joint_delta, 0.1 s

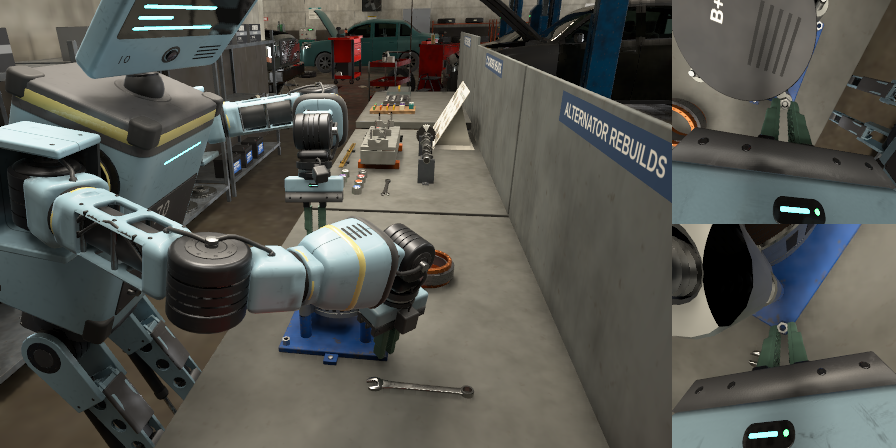R joints 103 31 -91 76 95 -81 -89, 555 -169 866, -14 16 -98, 74 68 1, 12. L joints 120 21 -91 111 96 -77 3, 410 -5 1002, 2 -20 -98, -100 -7 0, 12. Torso joints 436. Base. Camera 569 -885 1397, -12 92 -38, 99 12 -2

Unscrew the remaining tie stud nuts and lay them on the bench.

R500499500499500500499488 L516491488530455498789488 B500500500
